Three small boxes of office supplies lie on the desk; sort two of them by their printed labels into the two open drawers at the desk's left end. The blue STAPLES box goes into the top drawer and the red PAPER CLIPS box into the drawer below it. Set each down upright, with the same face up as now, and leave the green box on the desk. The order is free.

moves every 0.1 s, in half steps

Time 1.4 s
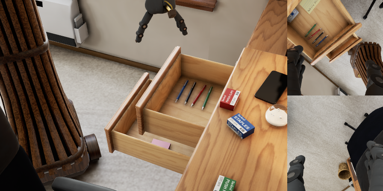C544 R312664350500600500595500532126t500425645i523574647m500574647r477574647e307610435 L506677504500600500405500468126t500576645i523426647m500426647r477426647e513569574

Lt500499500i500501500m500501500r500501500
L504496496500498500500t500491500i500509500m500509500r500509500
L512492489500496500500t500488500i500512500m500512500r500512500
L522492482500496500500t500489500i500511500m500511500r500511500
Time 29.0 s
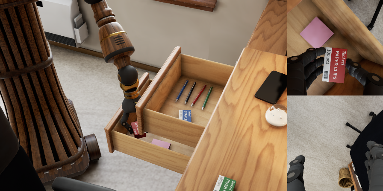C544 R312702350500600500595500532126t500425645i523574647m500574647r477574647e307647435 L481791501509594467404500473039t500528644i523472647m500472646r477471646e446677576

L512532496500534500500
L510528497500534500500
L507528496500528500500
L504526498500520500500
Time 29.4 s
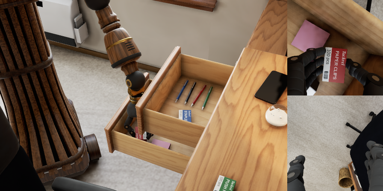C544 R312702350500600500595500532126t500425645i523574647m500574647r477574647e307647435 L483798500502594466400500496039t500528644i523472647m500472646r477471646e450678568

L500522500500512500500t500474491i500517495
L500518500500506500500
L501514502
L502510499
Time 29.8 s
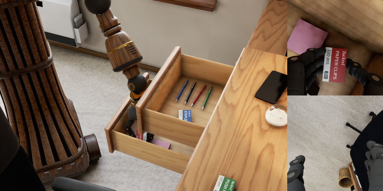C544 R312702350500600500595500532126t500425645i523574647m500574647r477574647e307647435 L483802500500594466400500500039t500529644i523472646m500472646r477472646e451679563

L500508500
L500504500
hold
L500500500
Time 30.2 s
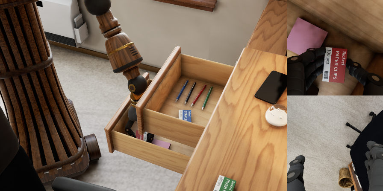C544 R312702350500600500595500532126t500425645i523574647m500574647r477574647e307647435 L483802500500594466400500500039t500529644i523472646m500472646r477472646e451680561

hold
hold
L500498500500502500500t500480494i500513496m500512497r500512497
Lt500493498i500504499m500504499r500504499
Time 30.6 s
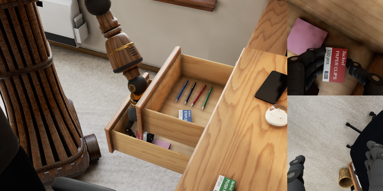C544 R312702350500600500595500532126t500425645i523574647m500574647r477574647e307647435 L483802500500594466400500501039t500529645i523472646m500472646r477472646e451680561

L501496502t500501500i500499500m500499500r500499500
Lt500502500i500498500m500498500r500498500
L500494500t500503500i500497500m500497500r500497500
L500490500500498500500i500497500m500497500r500497500
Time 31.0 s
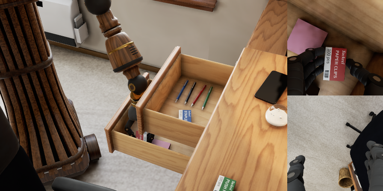C544 R312702350500600500595500532126t500425645i523574647m500574647r477574647e307647435 L483801500500594466400500500045t500532645i523470646m500469646r477469646e451679562

L498482501t500502500
L496474502500494500500i500498500
L496468502500482500500m500499500
L495466503500474500500t500501500
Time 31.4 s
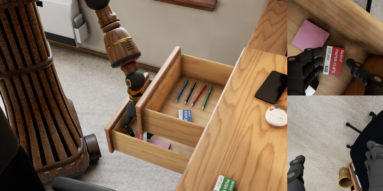C544 R312702350500600500595500532126t500425645i523574647m500574647r477574647e307647435 L483795500503594466400500491048t500533645i523468646m500468646r477467646e450678568

L491468504500468500500
L489468505500466500500t500501500
L487464505498466501500
L485460505498466501500
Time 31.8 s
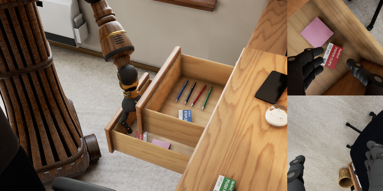C544 R312702350500600500595500532126t500425645i523574647m500574647r477574647e307647435 L480788501511594468406500466049t500534645i523468646m500467646r477467646e446676577

L487456506500466500500
L491450504500466500500
L487438505500468500500
L480428505499474498500
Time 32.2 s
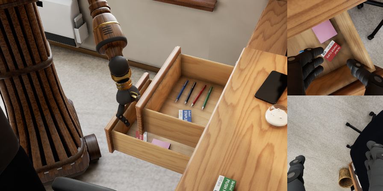C544 R312702350500600500595500532126t500425645i523574647m500574647r477574647e307647435 L477775503519594472417500444049t500534645i523468646m500467646r477467646e442673585

L477422507499484498500
L477422507500492500500
L481430507
L487438506
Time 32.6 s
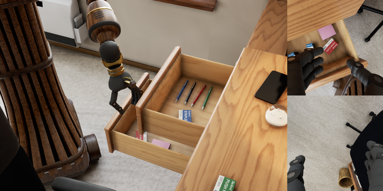C544 R312702350500600500595500532126t500425645i523574647m500574647r477574647e307647435 L473759504521594473420500439049t500534645i523468646m500467646r477467646e441668594

L491448504
L495458503
L496476502
hold
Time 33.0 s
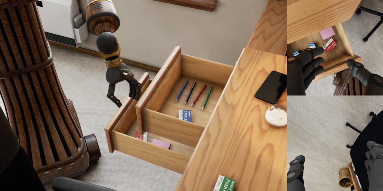C544 R312702350500600500595500532126t500425645i523574647m500574647r477574647e307647435 L472751505521594473420500440049t500534645i523468646m500467646r477467646e443665599

hold
hold
hold
hold
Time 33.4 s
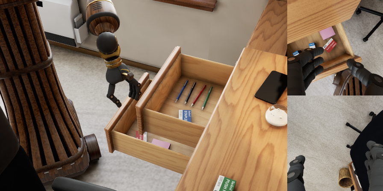C544 R312702350500600500595500532126t500425645i523574647m500574647r477574647e307647435 L472751505521594473420500440049t500534645i523468646m500467646r477467646e443665599

hold
hold
hold
hold
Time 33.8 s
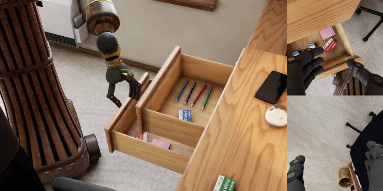C544 R312702350500600500595500532126t500425645i523574647m500574647r477574647e307647435 L472752505521594473420500440049t500534645i523468646m500467646r477467646e443665598

hold
hold
hold
hold
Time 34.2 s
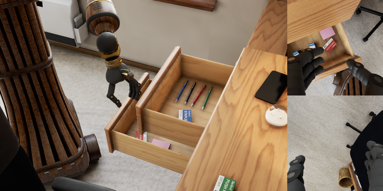C544 R312702350500600500595500532126t500425645i523574647m500574647r477574647e307647435 L472752505521594473420500440049t500534645i523468646m500467646r477467646e443665598

hold
hold
hold
hold
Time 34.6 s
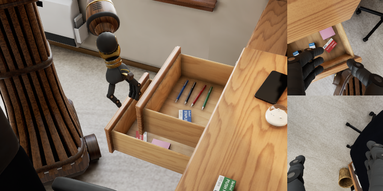C544 R312702350500600500595500532126t500425645i523574647m500574647r477574647e307647435 L472752505521594473420500440049t500534645i523468646m500467646r477467646e443665598

done
